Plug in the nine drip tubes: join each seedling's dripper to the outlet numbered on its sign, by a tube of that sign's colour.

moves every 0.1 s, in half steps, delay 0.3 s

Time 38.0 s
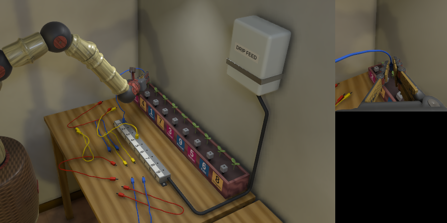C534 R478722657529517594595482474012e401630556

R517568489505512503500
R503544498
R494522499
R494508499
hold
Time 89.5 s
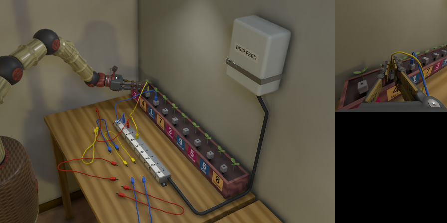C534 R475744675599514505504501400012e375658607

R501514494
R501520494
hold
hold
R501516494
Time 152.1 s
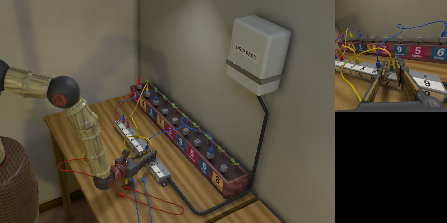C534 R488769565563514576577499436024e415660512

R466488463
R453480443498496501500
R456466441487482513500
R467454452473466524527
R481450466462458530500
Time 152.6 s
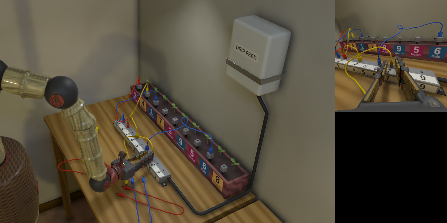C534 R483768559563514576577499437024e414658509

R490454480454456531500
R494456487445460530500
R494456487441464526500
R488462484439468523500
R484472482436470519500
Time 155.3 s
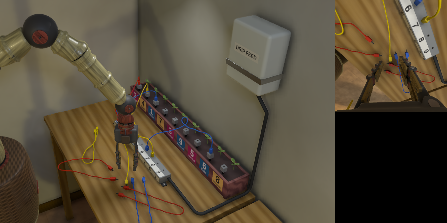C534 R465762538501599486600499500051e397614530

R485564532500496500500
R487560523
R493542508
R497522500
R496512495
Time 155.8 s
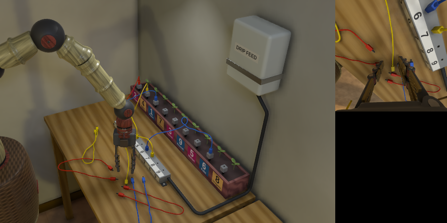C534 R462774545500599486600500503043e401620535

R499502488
R498498481
R504498482
R510498484
R511496481
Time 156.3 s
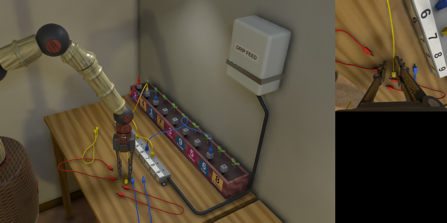C534 R461779544501599486600499502025e404624537

R504496476
R499496476
R497496477
R496496485
R498498494
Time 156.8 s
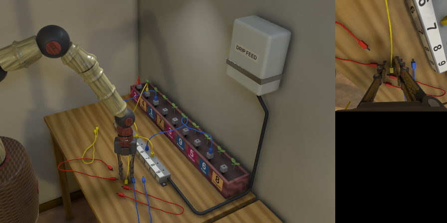C534 R463779539501599486600499503025e405625534

hold
hold
R498500501500498500500
R497504500500496500475
R497504500500496500500
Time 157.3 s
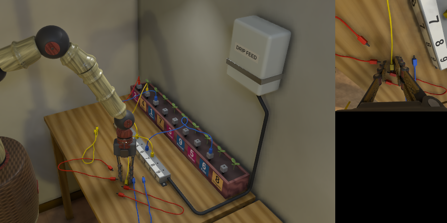C534 R463779537501599486600499503025e405624532

hold
hold
hold
hold
hold
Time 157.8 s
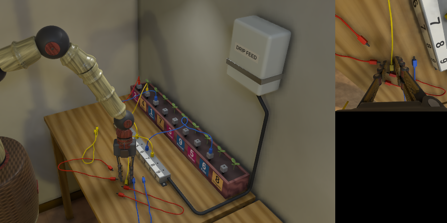C534 R463780537502599486600499505024e405625532

hold
hold
hold
hold
hold
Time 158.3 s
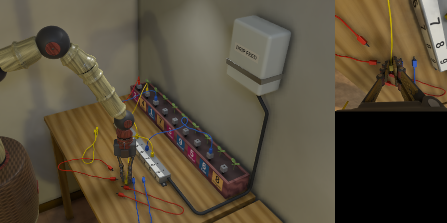C534 R463780537502599486600499505012e405625532

R496492498
R496482498
R500454503500498500500
R502428506498492501500
R506406513494474505500
R507398522488454507500
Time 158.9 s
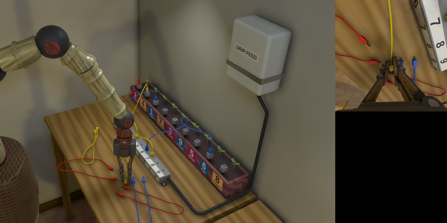C534 R463779537501599486600499505011e405624532

R510404533482438509500
R511420537479430512500
R513436536477426513500
R513446536476426511500
R514452537476428511500
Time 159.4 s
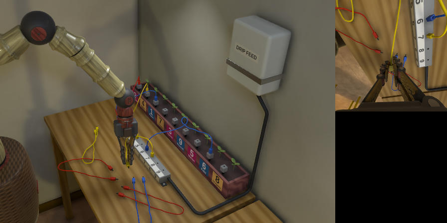C534 R464756542503598479593505535011e394612534

R511454540474428513500
R512458541473428514500
R513460543471430512500
R515464544471430512500
R516468546470430513500
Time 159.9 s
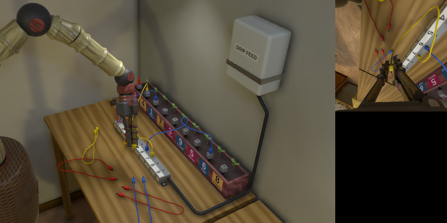C534 R468742553512592462549528582011e389610543

R517470548469432512500
R516472549466434512500
R516474549465434510500
R517476550462434510500
R517480550462434510500
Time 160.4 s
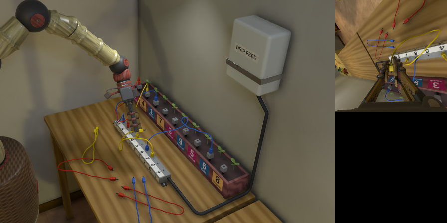C534 R473733566531582451487555583011e385610553

R517482550459434509500
R517484550458436508500
R518484552455438505500
R516486553454438503500
R518488552453440501500
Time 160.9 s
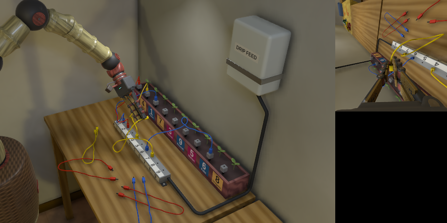C534 R478727581554567450442573535011e382612561

R520490551452440500500
R521490552450440498500
R521492552451442496500
R520494551448444492500
R521496552449444490500
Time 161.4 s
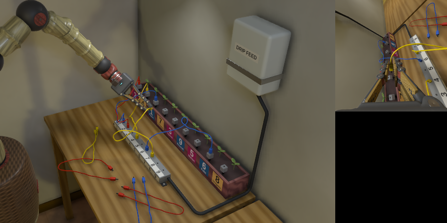C534 R483724596578550462438571466011e379615568

R522496554449446487500
R526498556446448484500
R530504561447448481500
R537514573453452479500
R541530577458458479500
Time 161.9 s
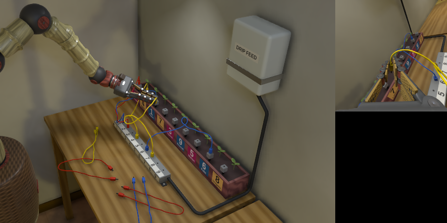C534 R489724611594531487474542413011e381620571

R533552565470470485500
R522566544485482491500
R509558518496492495500
R501542502
R499522493
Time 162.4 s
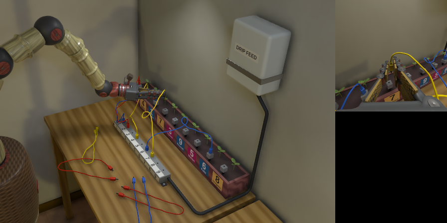C534 R499731630598515515515502401011e390634577

R499510493500500500500
R499502496
hold
hold
hold
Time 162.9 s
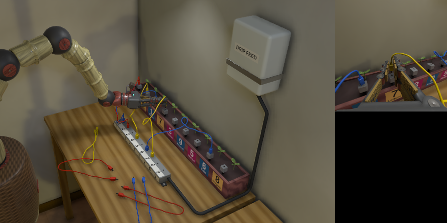C534 R500742633597513519519499402011e394644580

hold
R499500496
R498504494497500500500
R496506495
R498504497
R499506498
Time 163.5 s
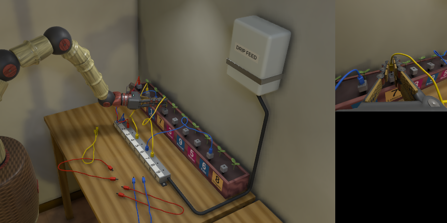C534 R501742633597513518519499402011e394644580

R499508498
R498510497
R500514497
R500512497
hold
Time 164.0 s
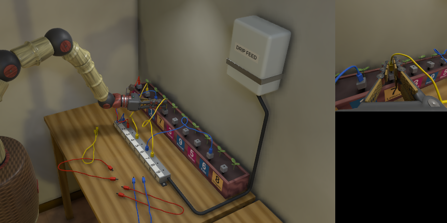C534 R500744633598513518519497402011e395646581

R500508497
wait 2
R500512497
R499516498
R499522498
R500528497500500503500
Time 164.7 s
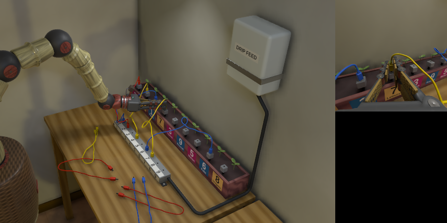C534 R500745633598512518519497402011e395647582

R500534497
R500538497
hold
hold
hold
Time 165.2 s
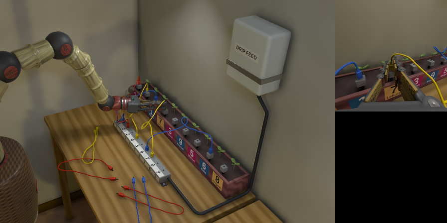C534 R500747633598511517518498402011e396650583

R500518497
R500506497
R500500497
R498494497
hold
R498494497
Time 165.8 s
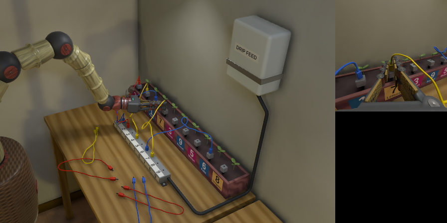C534 R500747633598512517518497402011e396649582

hold
hold
R498496497
R498496497500500500512
hold
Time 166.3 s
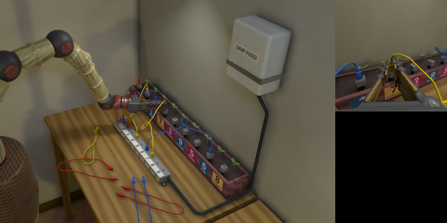C534 R500747633598513518518498402011e395648582

hold
hold
hold
hold
hold
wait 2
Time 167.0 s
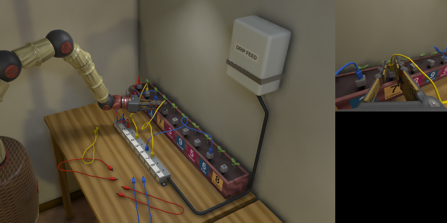C534 R500747633598513518518497402024e395648582

R492496496
R479494493
R453488489
R429476484
R421446481501506504500
R428422473503516510527
R453412450506530518500
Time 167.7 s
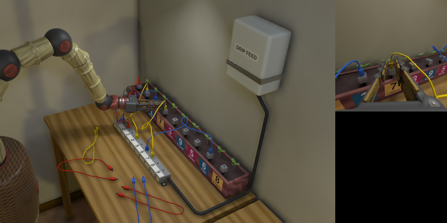C534 R495746632597513518518497402024e393646582

R477424422509542528500
R495446402512552539500
R502466396516556546500
R504482395520556548500
R506486394523554548500
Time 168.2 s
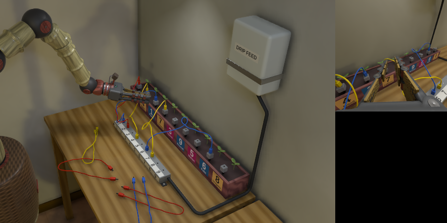C534 R480729621597526500499503400024e378624576

R507494393527552550500
R507498393531550549500
R507508390534548547500
R509516389537546544500
R509524389542544543500
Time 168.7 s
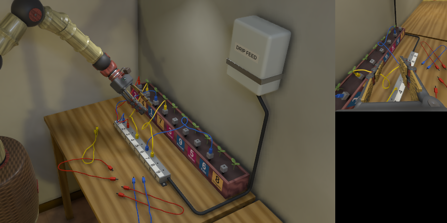C534 R481725593568566468450510414051e378609561

R506534388545544541500
R505546389545544538500
R503556394544542534500
R502570402541538526500
R498580410535534518500
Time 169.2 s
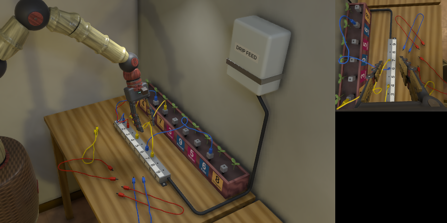C534 R482732564522595479416508446051e390605542

R495586425524524511500
R493584442515514506500
R493564465507508502500
R494540482
R496514495
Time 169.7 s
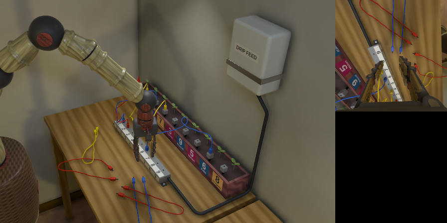C534 R483752539498599511403500477051e406614522

R494502499
hold
hold
hold
hold
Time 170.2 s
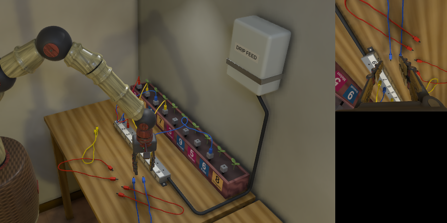C534 R482762534497599514402500481051e410619519

hold
R498496501
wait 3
R499514496500500500475
R499532493500502500500
R500556490500504500500
R501566492499504498500
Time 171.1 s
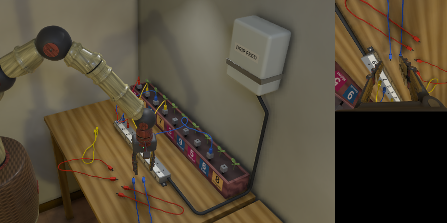C534 R482762535497599514402500481051e410619519

R499558496
R498536501
R497518502
R496510501
hold
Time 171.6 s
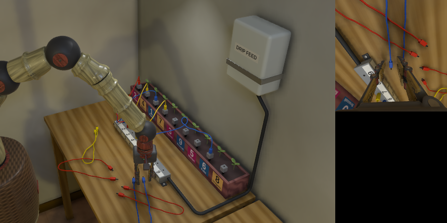C534 R483777533497599514401500483032e417628519

hold
hold
R497502500500500500475
hold
hold
hold
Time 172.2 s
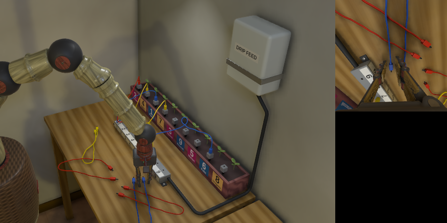C534 R483780533498599513401500483026e418630519

R500500500502500499500
hold
hold
hold
hold
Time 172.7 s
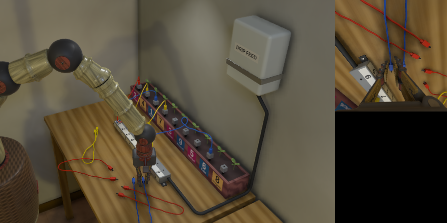C534 R482780533497599513401500483013e418630519

hold
hold
hold
R499492498
R497482500
